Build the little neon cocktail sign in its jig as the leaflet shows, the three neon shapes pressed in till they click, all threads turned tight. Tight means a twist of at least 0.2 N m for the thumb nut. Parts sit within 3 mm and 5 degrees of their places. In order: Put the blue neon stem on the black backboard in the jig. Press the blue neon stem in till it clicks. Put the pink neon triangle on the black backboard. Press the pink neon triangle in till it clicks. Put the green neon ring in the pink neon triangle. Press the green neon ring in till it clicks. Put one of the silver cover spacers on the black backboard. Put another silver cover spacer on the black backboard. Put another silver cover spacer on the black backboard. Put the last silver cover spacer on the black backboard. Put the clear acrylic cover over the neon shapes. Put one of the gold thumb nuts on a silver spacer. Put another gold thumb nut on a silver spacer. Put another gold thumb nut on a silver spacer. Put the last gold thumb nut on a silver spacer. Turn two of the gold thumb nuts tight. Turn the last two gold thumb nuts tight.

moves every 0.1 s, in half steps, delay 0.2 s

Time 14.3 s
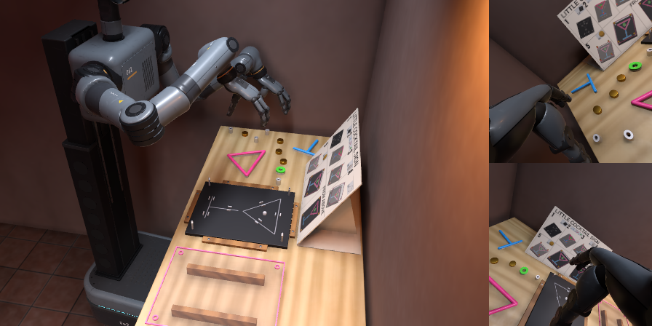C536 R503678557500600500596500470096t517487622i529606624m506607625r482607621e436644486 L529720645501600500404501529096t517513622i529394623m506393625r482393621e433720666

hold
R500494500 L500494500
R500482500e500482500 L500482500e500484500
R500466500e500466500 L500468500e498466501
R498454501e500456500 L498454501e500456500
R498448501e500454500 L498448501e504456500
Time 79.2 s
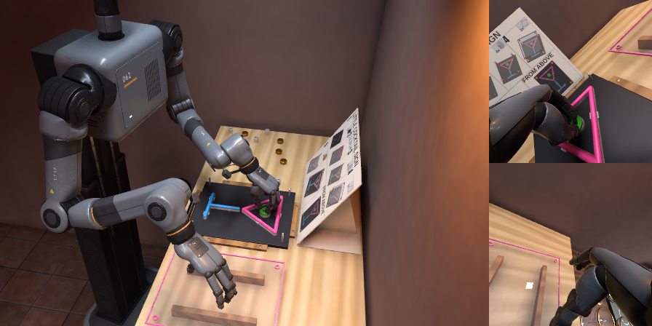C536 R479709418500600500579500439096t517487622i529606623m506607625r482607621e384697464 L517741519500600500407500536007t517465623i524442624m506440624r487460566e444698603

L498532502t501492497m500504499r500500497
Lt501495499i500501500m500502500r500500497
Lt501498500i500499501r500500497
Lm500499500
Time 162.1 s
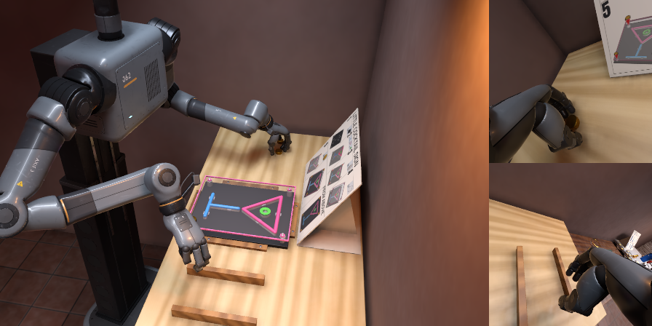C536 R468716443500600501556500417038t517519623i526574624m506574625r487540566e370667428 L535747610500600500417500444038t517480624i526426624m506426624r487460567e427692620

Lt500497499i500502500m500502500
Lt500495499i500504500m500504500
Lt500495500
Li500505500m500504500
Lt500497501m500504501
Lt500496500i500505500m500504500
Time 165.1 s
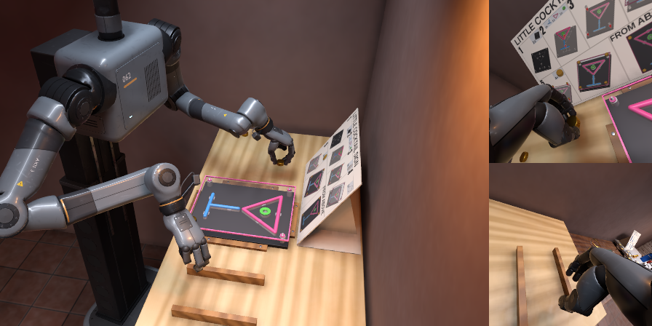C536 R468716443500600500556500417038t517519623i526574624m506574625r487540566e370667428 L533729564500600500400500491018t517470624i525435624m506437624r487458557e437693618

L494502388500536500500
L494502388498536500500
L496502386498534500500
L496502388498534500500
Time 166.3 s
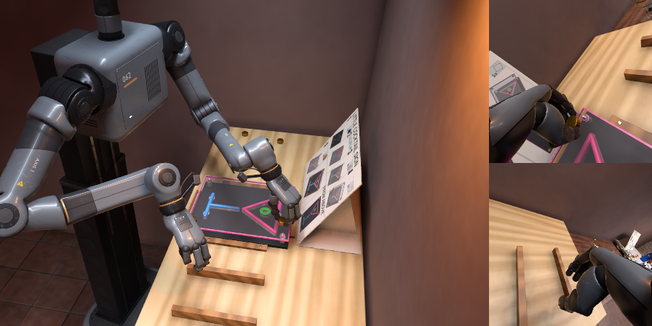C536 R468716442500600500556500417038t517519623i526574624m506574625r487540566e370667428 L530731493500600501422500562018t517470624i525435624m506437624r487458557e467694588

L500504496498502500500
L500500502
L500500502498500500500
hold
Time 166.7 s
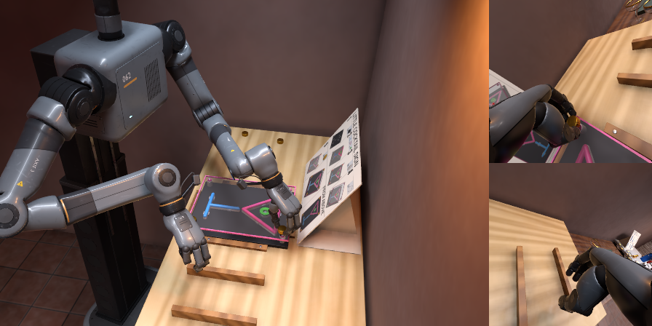C536 R468716443500600500556500417038t517519623i526574624m506574625r487540566e370667428 L529733489500600500425500566018t517470624i525435624m506437624r487458557e469693584

hold
hold
L502506504
L504512506
L502518506
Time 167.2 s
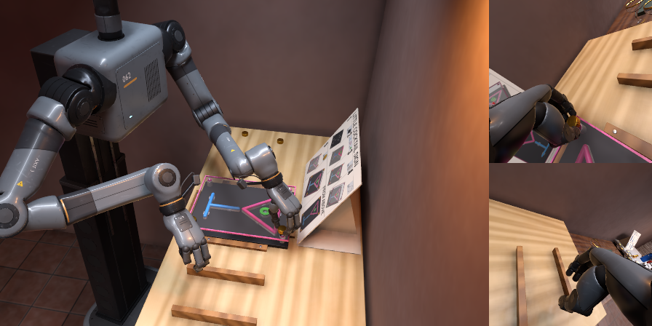C536 R468716442500600501556500417038t517519623i526574624m506574625r487540566e370667428 L529733489500600500425500566018t517470624i525435624m506437624r487458557e469693584

L500518502
L500512500
hold
hold
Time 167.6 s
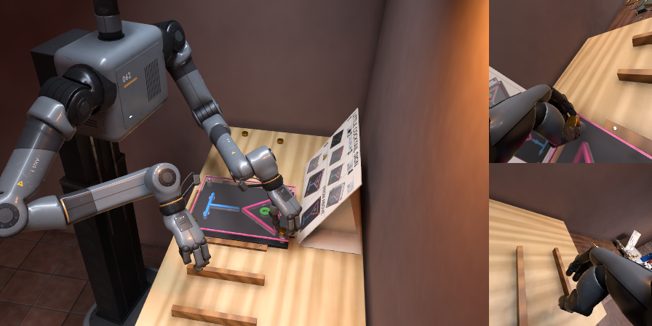C536 R468716443500600500556500417038t517519623i526574624m506574625r487540566e370667428 L530737490500600500425500566017t517470623i525435624m506437624r487458557e469694585

hold
Lt500488496m500506498r500499499
Lt500491498i500505499m500504499r500499500
Lt500497500i500502500m500501500r500500501
Lt500501500i500499500m500499500r500501501
Lt500501500i500499500r500501500
Lt500502500i500498500m500498500
Lt500502500i500498500m500498500
Lt500506500i501494500m500494500r500500501
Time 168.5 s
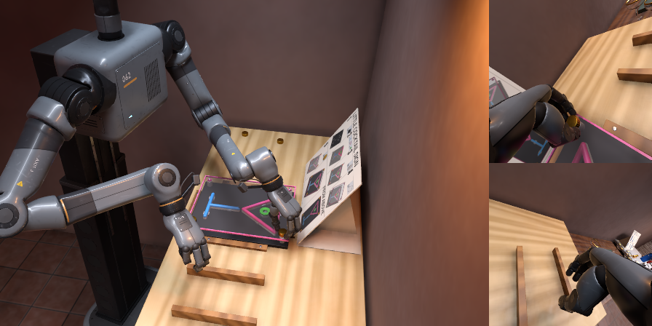C536 R468716443500600501556500417038t517519623i526574624m506574625r487540566e370667428 L530737489500600500425500566021t516472624i525433625m506436624r487458557e468694585

Lt500508500i501492500m500492500r500501505
Li501494500m500493500
Li500498500r500501506
Li500501500r500501505
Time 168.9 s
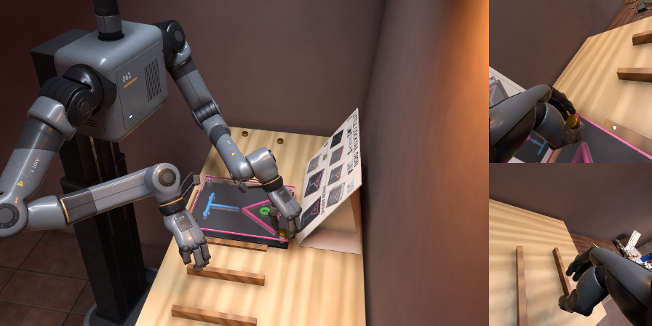C536 R468716443500600501556500417038t517519623i526574624m506574625r487540566e370667428 L530737490500600500425500566031t516477624i526428625m506430624r487458558e468694585

hold
Lr500500503
L500500498
L498500496
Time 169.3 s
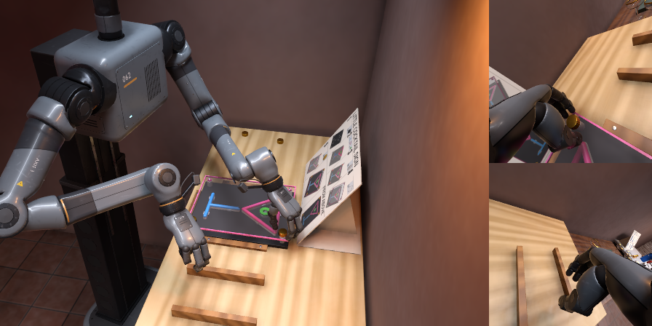C536 R468716443500600501556500417038t517519623i526574624m506574625r487540566e370667428 L530737490500600500425500566038t516480624i526426625m506426625r487460565e468694585

hold
hold
hold
L500468510500498500500
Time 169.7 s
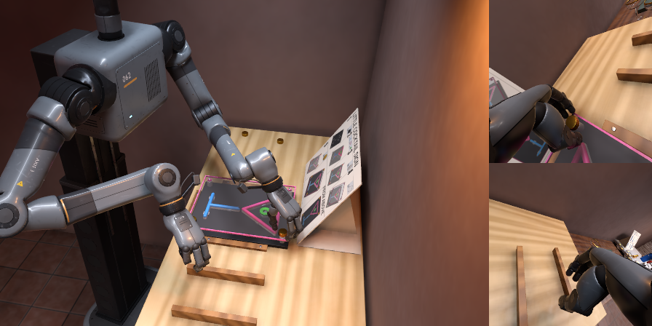C536 R468716443500600501556500417038t517519623i526574624m506574625r487540566e370667428 L530737489500600500425500566038t516480624i526426625m506426625r487460567e468694584

L501442524500494500500
L504450558500484500500
L505474590500476500500
L508490608500472500500e467508567
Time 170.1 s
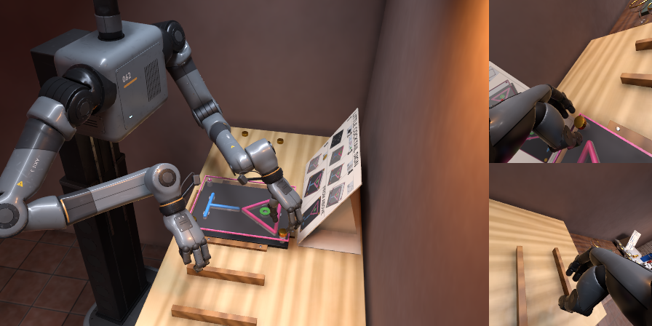C536 R468716442500600501556500417038t517519623i526574624m506574625r487540566e370667428 L530730492500600499422501563038t516480624i526426625m506426625r487460567e468694586

L508500614502470502500
L506506614502470502500
L506506614502470500500
L508506614502470500500
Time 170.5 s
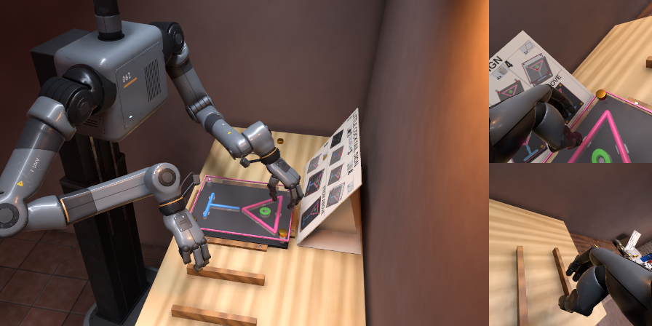C536 R468716443500600501556500417038t517519623i526574624m506574625r487540566e370667428 L531728516500600500411500545038t516480624i526426625m506426625r487460567e461695599

L508506614500470500500
L506506612500470500500
L506506612502470500500
L508506614502470500500e460486542
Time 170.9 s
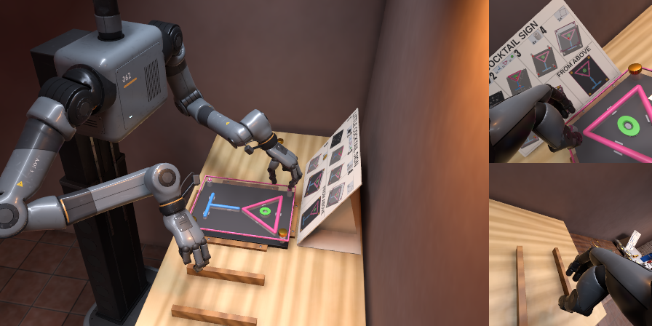C536 R468716443500600501556500417038t517519623i526574624m506574625r487540566e370667428 L533729540500600499403500525038t516480624i526426625m506426625r487460567e450695611

L508506612502470500500e462484540
L508504612500468500500e461486532
L508506612500468500500e463486525
L506506612502470502500
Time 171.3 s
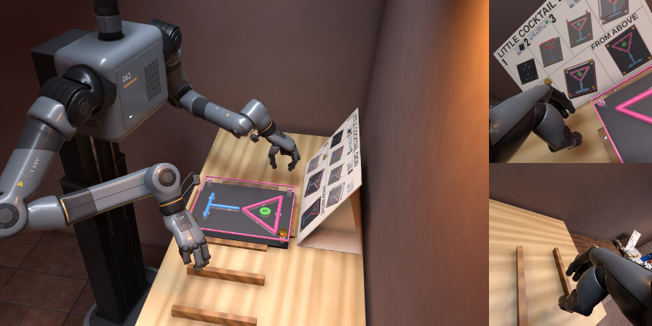C536 R468716443500600501556500417038t517519623i526574624m506574625r487540566e370667428 L535730564500600500400500503038t516480624i526426625m506426625r487460567e441692620

L506506614502470502500
L508506614502470500500
L508506612502470500500
L508504610502468500500
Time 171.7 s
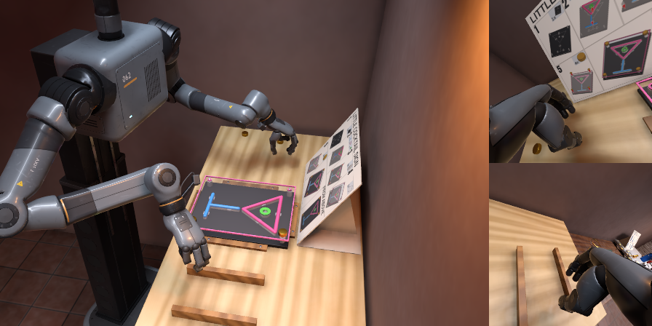C536 R468716443500600501556500417038t517519623i526574624m506574625r487540566e370667428 L536731589500600499402499480038t516480624i526426625m506426625r487460567e433689625

L508506612502468500500e488490512
L508506610500470500500
L508504604500472500500
R500500500 L505504584502478500500
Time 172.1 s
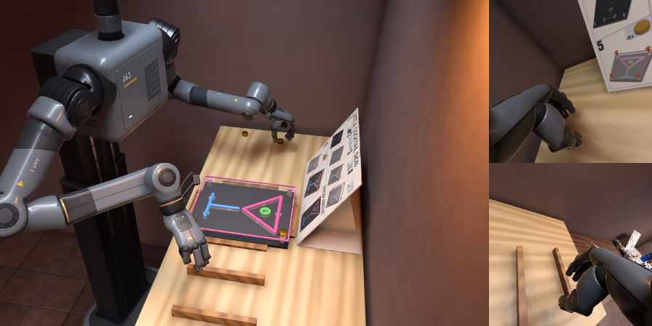C536 R468716442500600501556500417038t517519623i526574624m506574625r487540566e370667428 L538732613500600500409500458038t516480624i526426625m506426625r487460567e429687628

L504502562502484500500
L501500532502490500500
L500498510
L500500500
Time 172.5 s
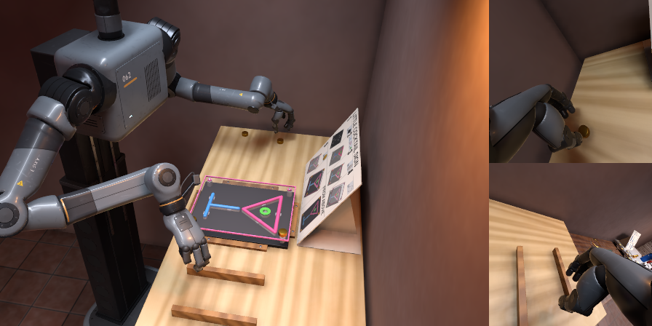C536 R468716443500600501556500417038t517519623i526574624m506574625r487540566e370667428 L540733629500600499417499445038t516480624i526426625m506426625r487460567e429686629

hold
hold
hold
L494524496
L490548494
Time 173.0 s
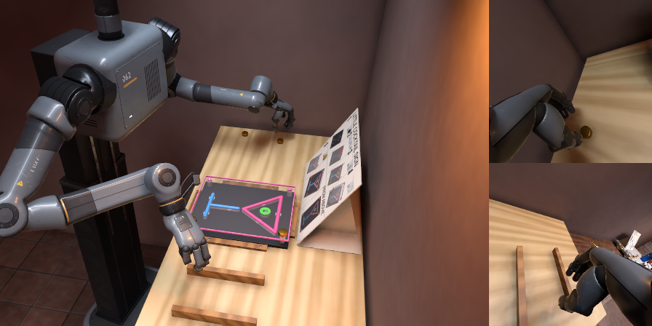C536 R468716443500600500556500417038t517519623i526574624m506574625r487540566e370667428 L540733630500600500417500444038t516480624i526426625m506426625r487460567e429686629

L492558496
L496554498e498506492
L498542498
L500528500
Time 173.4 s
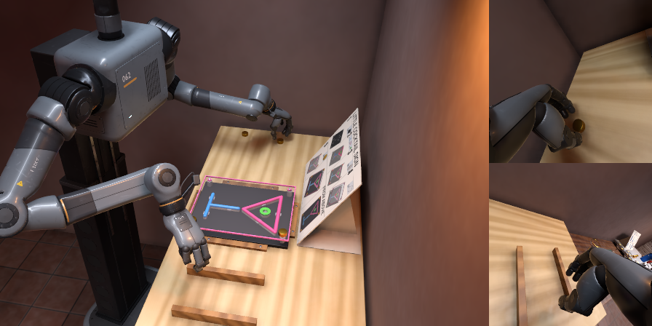C536 R468716442500600501556500417038t517519623i526574624m506574625r487540566e370667428 L538744629500600500417500444038t516480624i526426625m506426625r487460567e428688627

L500514500
hold
Li500499500
Lt501500500
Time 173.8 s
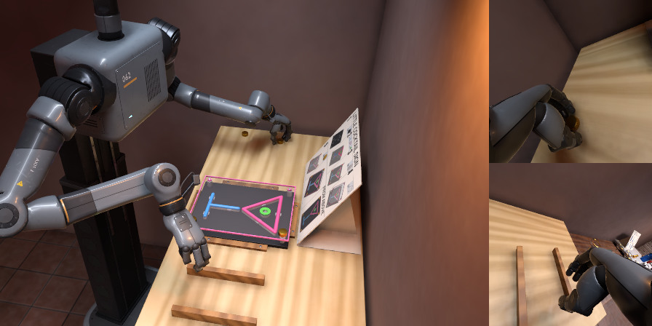C536 R468716442500600501556500417038t517519623i526574624m506574625r487540566e370667428 L538747629500600500417500444037t516480624i526427625m506426625r487460567e428688626

Lt501497500i500503500m500503500
Lt501494500i500505500m500505500
hold
Lt500495500i499505500m500505500
Lt500495500i500505500m500505500
Lt500495500i500505500m500505500
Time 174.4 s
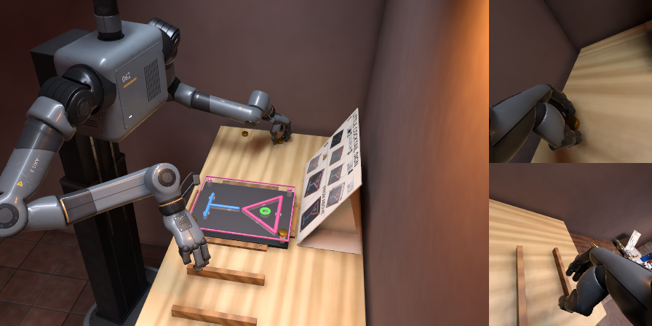C536 R468716442500600501556500417038t517519623i526574624m506574625r487540566e370667428 L538747629500600500417500444030t517477624i526430625m506431625r487460567e428688626

Lt500495500i499506500m500505500
Lt500494500i499506500m500505500
Lt500493500i499506500m500505500
Lt500494498i500502499m500501499
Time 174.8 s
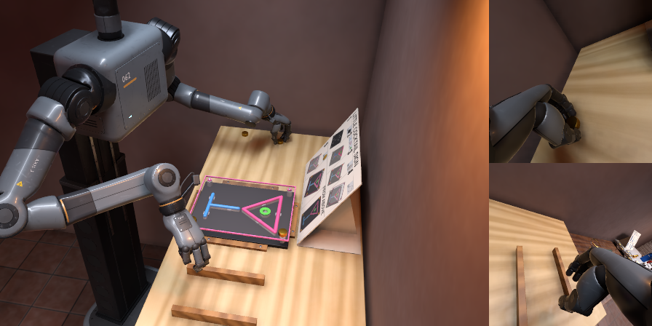C536 R468716442500600501556500417038t517519623i526574624m506574625r487540566e370667428 L538747629500600500417500444022t517474624i525435625m506436625r487460567e428688626

Lt501489497i500504498m500503498r500500498
Lt501484495i500506497m500505497r500500497
L500502500
L500478500i499507498m500506498r500500497
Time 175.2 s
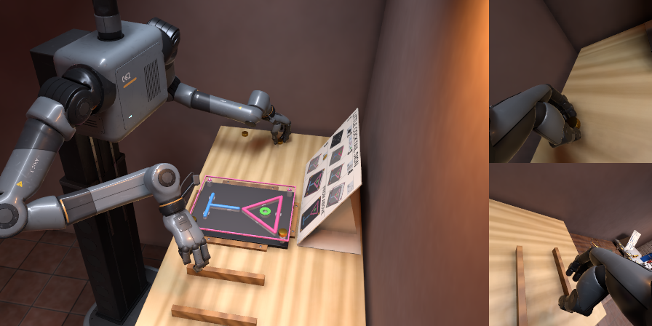C536 R468716442500600501556500417038t517519623i526574624m506574625r487540566e370667428 L538747629500600500417500444019t516472624i525436625m506437625r487460567e428688626

L500450502r500500497
L500432500t502486496i499508498
L500428494500502500500m500507497r500500497
L499436474500510500500e503486518
